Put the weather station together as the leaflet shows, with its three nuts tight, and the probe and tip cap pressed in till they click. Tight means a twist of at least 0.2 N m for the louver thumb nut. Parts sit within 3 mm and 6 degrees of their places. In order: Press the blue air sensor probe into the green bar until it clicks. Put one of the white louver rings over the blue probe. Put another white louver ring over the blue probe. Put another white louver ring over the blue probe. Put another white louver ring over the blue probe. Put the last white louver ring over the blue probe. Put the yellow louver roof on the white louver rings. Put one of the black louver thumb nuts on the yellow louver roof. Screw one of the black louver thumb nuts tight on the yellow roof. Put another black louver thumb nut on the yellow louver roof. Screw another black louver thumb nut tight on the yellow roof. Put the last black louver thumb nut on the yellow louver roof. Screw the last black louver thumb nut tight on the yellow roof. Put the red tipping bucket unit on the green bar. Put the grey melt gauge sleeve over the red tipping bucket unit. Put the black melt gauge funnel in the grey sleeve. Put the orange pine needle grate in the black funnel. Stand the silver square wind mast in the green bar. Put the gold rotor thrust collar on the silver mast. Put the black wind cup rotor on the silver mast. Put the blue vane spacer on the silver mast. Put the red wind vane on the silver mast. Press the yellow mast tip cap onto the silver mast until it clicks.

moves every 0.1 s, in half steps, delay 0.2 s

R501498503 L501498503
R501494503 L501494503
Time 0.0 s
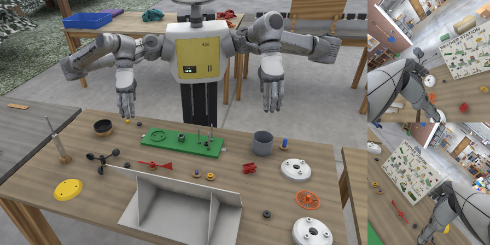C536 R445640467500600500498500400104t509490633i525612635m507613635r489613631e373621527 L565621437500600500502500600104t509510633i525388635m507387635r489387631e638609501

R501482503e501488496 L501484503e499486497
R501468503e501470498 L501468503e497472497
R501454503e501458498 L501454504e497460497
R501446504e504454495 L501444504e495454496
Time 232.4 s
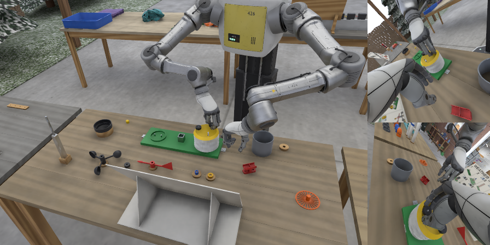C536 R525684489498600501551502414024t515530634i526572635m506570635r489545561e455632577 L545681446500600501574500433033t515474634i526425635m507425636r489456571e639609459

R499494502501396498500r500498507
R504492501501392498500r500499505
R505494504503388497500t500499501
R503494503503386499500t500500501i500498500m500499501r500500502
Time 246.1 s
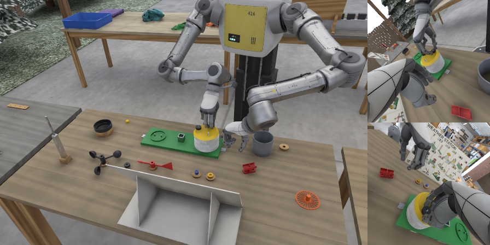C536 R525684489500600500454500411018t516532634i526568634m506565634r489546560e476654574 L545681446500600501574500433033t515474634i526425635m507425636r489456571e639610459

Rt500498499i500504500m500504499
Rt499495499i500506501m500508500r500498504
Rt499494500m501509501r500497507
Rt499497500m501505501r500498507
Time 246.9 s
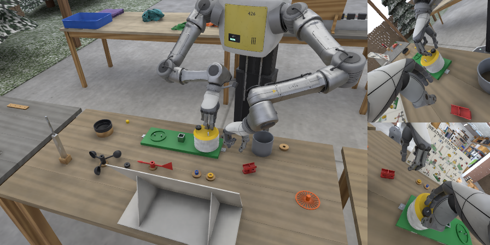C536 R525684489500600500457500410032t515526634i526575635m507575635r489543569e475654574 L545681446500600501574501433033t515474634i526425635m507425636r489456571e639609459

R496498505501386498500t500499500i500499500
R499496504499386497500t500501500
R499498502499390496500t500502500i500497500m500497500
R497496501501396496500t501505500i500495500m500495500
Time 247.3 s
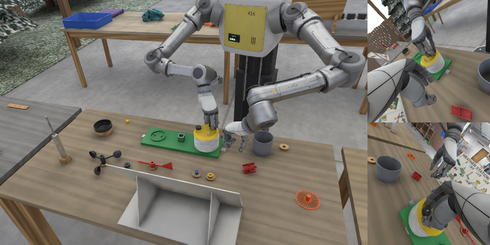C536 R525684489498600501529501404029t515528634i526573636m507574635r489544571e459638578 L544681446500600501574500433033t515474634i526425635m507425636r489456571e639609459

R496496501501404496500m500495500
R498494499499438496500t501504500i500495500m500495500
R501494503501476496500t501504500i500499500m500495500
Rt500499500m500495500
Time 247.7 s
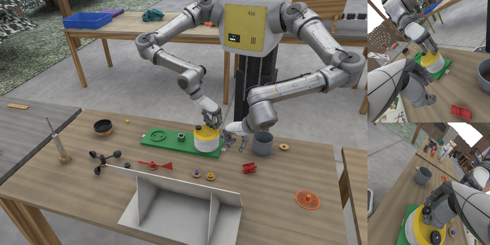C536 R525684489498600500587501451021t515532634i526570636m507569635r489544571e453615570 L545681446500600501574500433033t515474634i526425635m507425636r489456571e639609459

R501496504500504500500t501507499i499495499m500498499
R499498504500534500500t502518495i498489497m499492496r500500497e493524521
R499500504502572501500t503527490i498486495m499488493e490556543
R501500504500596500500t504532487i498483494m499486493r500500497
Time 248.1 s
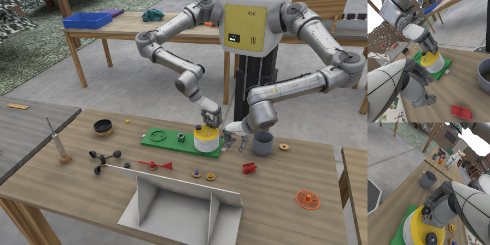C536 R525684489500600500591500459019t515532635i526568636m507566636r489544571e454613568 L545681446500600501574500433033t515474634i526425635m507425636r489456571e639609459

R503498505498608499500t504534485i497482493m499486493r500500497
R503498503497614501500t504533485i496482493r500500497
R504498501497614501500t503533485m500486493r500500497
R504496501497614501500t503532486r500501497
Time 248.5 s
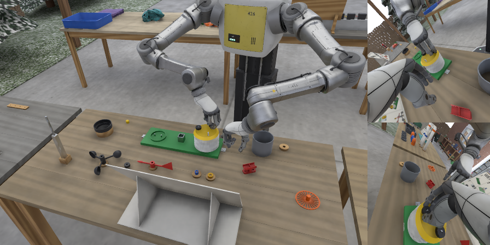C536 R524684489500600501551501414015t516535634i527567635m506564634r489544567e454629577 L545681446500600501574500433033t515474634i526425635m507425636r489456571e639609459

R504496499497614501500t503533485m500487494r500501497
R504496499497588501500t503533485r500501497
R506496500499544504500t503534485
Rt504534485r500501498
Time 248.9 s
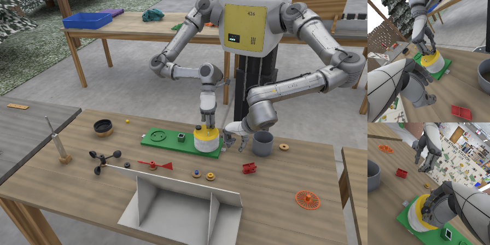C536 R524684489501600500472501404015t516533634i526566635m506563634r489545563e469649576 L544681446500600501574500433033t515474634i526425635m507425636r489456571e639610459

Rt504534485m500491495
Rt503532487i497483494r500501499
Rt501516495i498492497m500496498
R507496498t500500499i499500500m500500501r500499501
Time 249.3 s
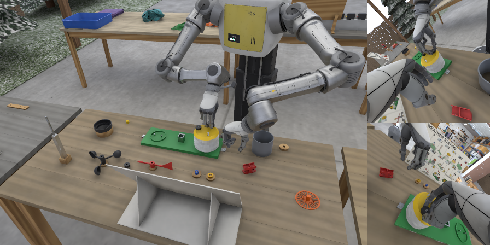C536 R524684489500600500455500411013t516534634i526566635m506560633r489546560e474653573 L544681446500600501574500433033t515474634i526425635m507425636r489456571e639610459

Rt500499500i499501500m500501500r500499501
Ri500501500
Rt500501500i500501500m500501499
Rt500501500i500502500m500502500
Rt500497499i500505500m500507500r500500501
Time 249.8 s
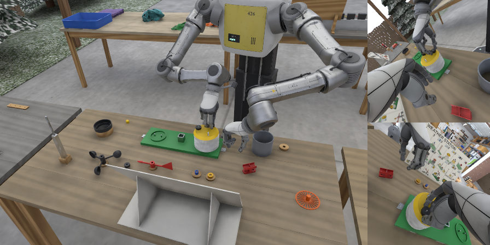C536 R524684489499600500454500411018t515530634i526568635m505562634r489545561e474653573 L545681446500600501574500433033t515474634i526425635m507425636r489456571e639610459

Rt499495499i500507500m501512501r500499505
Ri500505500m502513501r500499506
Rt500500501i499500500m501505501r500499506
R499498504500472500500i500498500m501499501r500499505
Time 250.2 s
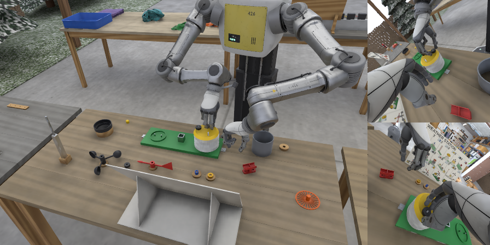C536 R525684489500600500454500411030t515527634i526574635m506572634r489544564e475653572 L545681446500600501574501433033t515474634i526425635m507425636r489456571e639610459

R499498504500428500500e432452528
R497498503501396498500r500500502
R496498505501388498500
R497498503499386497500
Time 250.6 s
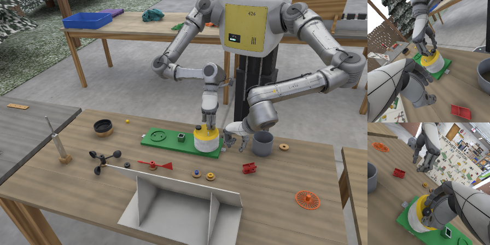C536 R525684489499600500486500401029t515527635i526573635m507573635r489543570e469648575 L545681446500600501574501433033t515474634i526425635m507425636r489456571e639609459

R499498502499386496500t500502499r500500501
R499496502501392496500t501505499i500497500m500496500
R497496501501400496500t501506500i499500500m500495500
R497494501499416496500t501504500i500501500m500495500
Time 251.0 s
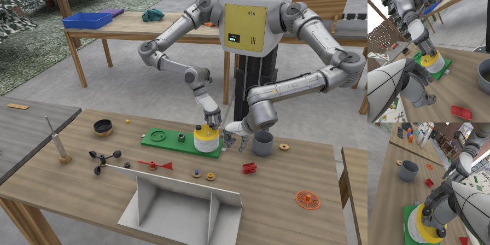C536 R525684489498600500563501422027t515529634i526572635m507573635r489544571e454628576 L545681446500600501574500433033t515474634i526425635m507425636r489456571e639609459

R500494500499452496500t500498500m500495500
Rt500502500m500499500
Rt502516495i499493498m499494497r500500498
R499498504502510501500t503525492i498489497m499491495r500500497
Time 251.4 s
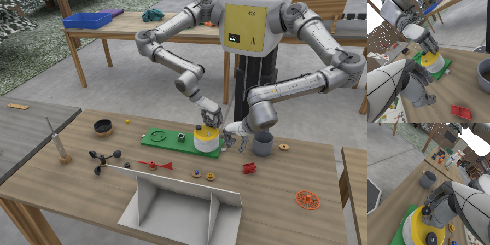C536 R525684488500600499592500460023t515530634i526572635m507567636r489544572e453611567 L545681446500600501574501433033t515474634i526425635m507425636r489456571e639609459

R501498504502544501500t502517495i499493499m499493497r500500497e491530527
R503498505500578500500t502520493i499493498m500491496r500500497
R504498506498598499500t502524491i499491497m500491496r500500497
R503498503497608501500t502527490i498490497m500490496r500500497
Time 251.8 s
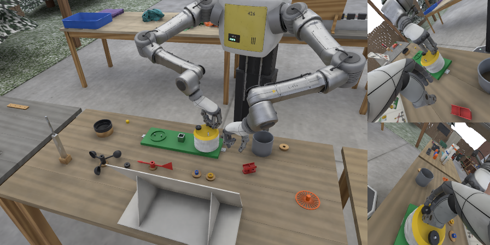C536 R524684489499600501582501442017t516534634i526569635m506565634r489544569e453613569 L545681446500600501574501433033t515474634i526425635m507425636r489456571e639609459

R504498501497614501500t503529488i498489496m499487494r500501497
R504498501496616501500t503532486i497487495m499486493r500501497
R508496501496616501500t504532486r500501497
R511496499497612501500t504532486m500492496r500501497
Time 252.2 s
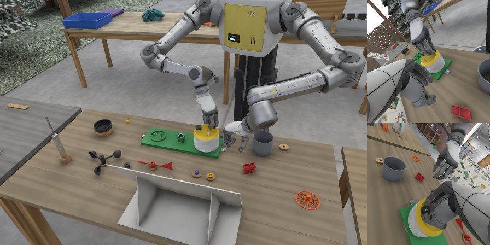C536 R524684489500600501518501402013t516535634i526568634m506561633r489544564e456634577 L544681446500600501574500433033t515474634i526425635m507425636r489456571e639609459

R515496499497578501500t503532486
R516496497497536501500t503531486m500500501r500501498
Rt503531486r500501499
Rt503531486
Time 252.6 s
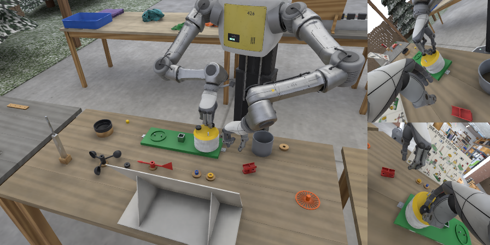C536 R523684490500600500455500411009t516536633i525569634m506553628r489545561e472651574 L544681446500600501574500433033t515474634i526425635m507425636r489456571e639609459

R511498493t503527489i498488496
R511498493500500500500t501512497i499495499
Rt500500499i500501500m500501500
Rt500500499
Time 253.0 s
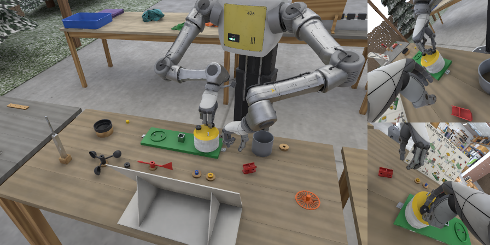C536 R523684490500600500454500411009t516536633i525569634m506553629r489546560e473651573 L544681446500600501574500433033t515474634i526425635m507425636r489456571e639609459

Rt500500499i500501500
Ri500502500m500503501
Rt500501500i500503500m500505502
Rt499495500i500507500m501514504r500499502
Rt499494500i500507501m501522507r500499505
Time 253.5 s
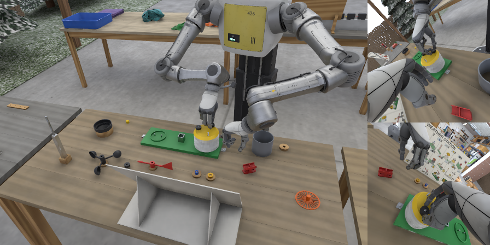C536 R523684489500600500454500411014t516532633i525571634m505553627r489546560e473651573 L544681446500600501574500433033t515474634i526425635m507425636r489456571e639609459

Rm502527509r500499506
R509498497t500498501i500501501m502526508r500499506
R502490501i500499500m501506502r500499505
R499476504i500498500m500496500r500499504
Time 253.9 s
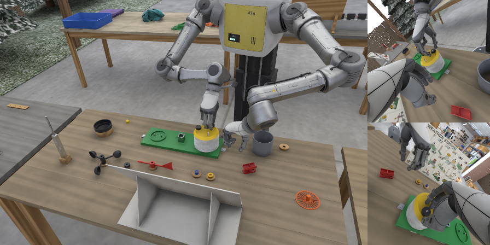C536 R525684489500600500454500411035t515526633i525578635m507577635r489545566e474651572 L545681446500600501574500433033t515474634i526425635m507425636r489456571e639609459

R498460506i500498500m499493499e492480485
R499446504i500498500
R499442502m500498500r500500501
R502450501
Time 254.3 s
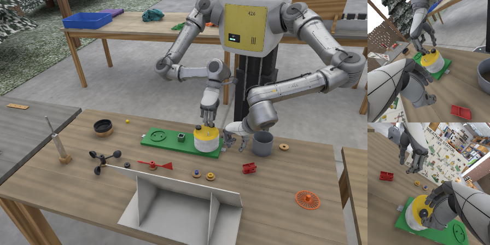C536 R525678489500600500454500411034t515526634i525576635m507576635r489544571e473649571 L545681446500600501574500433033t515474634i526425635m507425636r489456571e639609459

R501460503
R499474504
R499484504
hold
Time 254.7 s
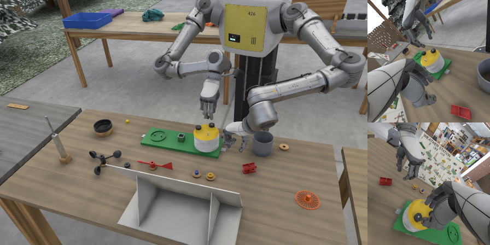C536 R525669489500600500454500411033t515526634i525575635m507575635r489544571e472646567 L545681446500600501574501433033t515474634i526425635m507425636r489456571e639609459

hold
hold
B501498501
B503492505
B507482510
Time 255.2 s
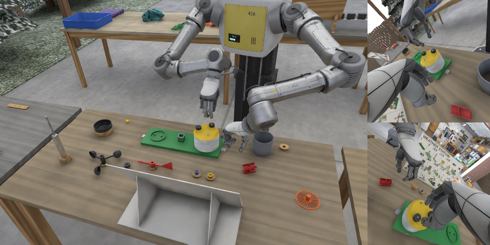C536 R525667489500600500454500411033t515526634i525575635m507575635r489544571e472645567 L545681446500600501574501433033t515474634i526425635m507425636r489456571e639609459

B511470516
B515460522
B518451527
B521445531
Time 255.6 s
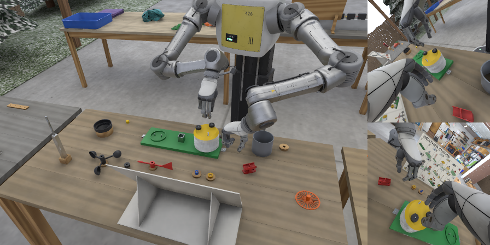C536 R521667489499600500457500410033t515526634i525575635m507575635r489544571e466645566 L542681446500600501576501435033t515474634i526425635m507425636r489456571e635610463

B524440534
B525438535
B525437535
B524439534
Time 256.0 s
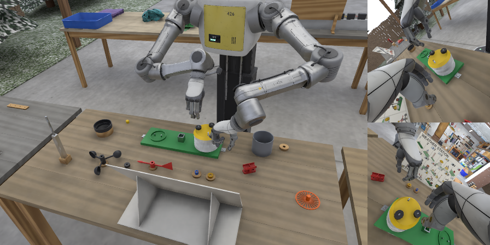C536 R508667489500600500465500406033t515526634i525575635m507575635r489544571e446645560 L532681449500600501581500442033t515474634i526425635m507425636r489456571e624610473

B522442532
B520448529
B517456525
B513466519
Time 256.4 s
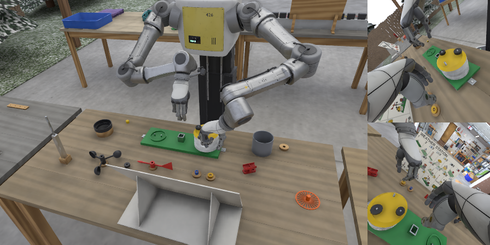C536 R493668487500600500474500403033t515526634i525575635m507575635r489544571e425645552 L521681450500600501587500450033t515474634i526425635m507425636r489456571e611609483

B509476513
B505488507
hold
hold
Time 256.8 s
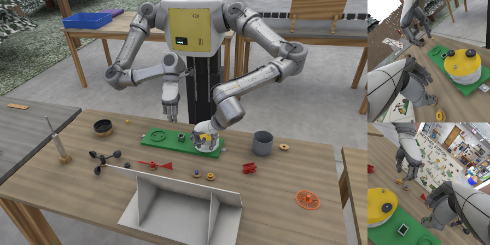C536 R484668485500600500480500402033t515526634i525575635m507575635r489544571e413645546 L514681450500600501590500456033t515474634i526425635m507425636r489456571e602609488

hold
hold
hold
R482492503500498500500 L482500505500496500500t500501500i500499500m500498500
